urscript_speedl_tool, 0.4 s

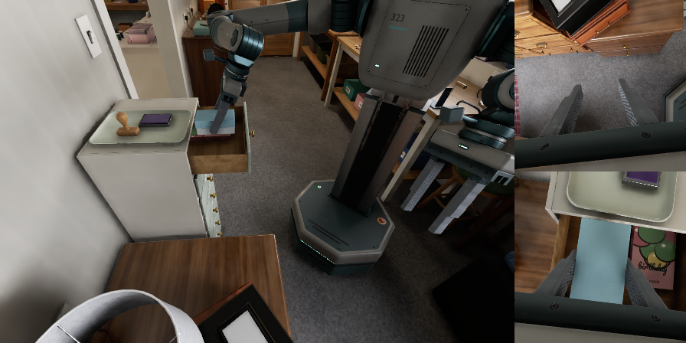R -131 405 655, -42 91 -4, -9 0 100, 72. L 349 388 282, -29 91 -30, -21 25 95, 61. Camera 833, 1 69 72, 100 -2 0

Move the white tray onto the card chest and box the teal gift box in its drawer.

speedl(in_tool([-0.066, 0.003, 0.143, 0.00, 0.00, 0.00]), a=5) # right
rq_move(116) # right
speedl(in_tool([0.000, 0.000, 0.000, 0.00, 0.00, 0.00]), a=5) # left
rq_move(133) # left
